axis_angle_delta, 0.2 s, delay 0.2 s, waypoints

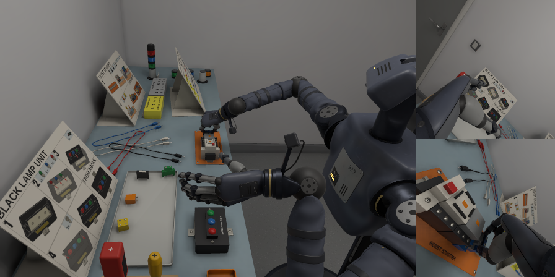R 481 -525 56, 0 -50 -86, 100 0 1, 13, tips 16 27 124, 16 65 125, 6 45 63, -10 43 56, -22 41 51. L 533 112 348, 63 -76 -17, -76 -64 4, 96, tips 15 12 123, 21 -106 124, 4 -106 125, -13 -107 122, -28 -104 102. Base. Camera 566 624 753, -6 -84 -54, -100 4 5

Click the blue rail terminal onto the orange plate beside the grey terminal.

right position: -0.1 0.1 -1.7; rotation: 0.95 0.13 0.30 1.5; gripper: 0.0; thumb: 0.4 3.4 -1.4; index: 0.6 -3.3 -1.5; middle: 0.0 -0.1 0.0; ring: 0.0 -0.1 0.0; little: 0.1 0.0 0.0
left position: 0.0 0.0 0.0
base: 0.0 0.0 0.0
